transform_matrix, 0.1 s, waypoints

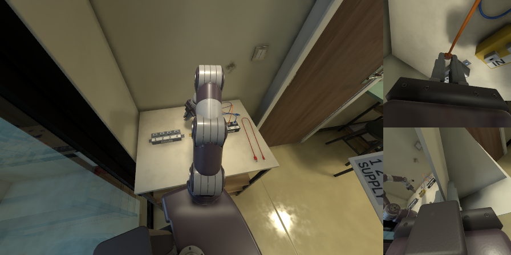R 467 -264 336, 43 87 -22, 72 -48 -49, 7. L 139 633 89, -38 18 -91, 24 -93 -28, 14. Base. Head 70 52. Camera -33 71 734, 21 58 -79, 94 -34 0
right matrix: 0.538 0.724 0.431 0.467 -0.053 -0.482 0.875 -0.264 0.841 -0.493 -0.221 0.336; gripper: 0.007
left matrix: 0.895 0.241 -0.376 0.139 0.324 -0.930 0.176 0.633 -0.308 -0.279 -0.910 0.089; gripper: 0.014
base: 0.000 0.000 0.000
head: 1.221 0.907

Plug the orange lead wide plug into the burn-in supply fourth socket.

right matrix: 0.533 0.728 0.432 0.468 -0.062 -0.475 0.878 -0.264 0.844 -0.494 -0.208 0.336; gripper: 0.000
left matrix: 0.899 0.376 -0.224 0.128 0.428 -0.863 0.267 0.623 -0.093 -0.336 -0.937 0.099; gripper: 0.000
head: 1.219 0.908
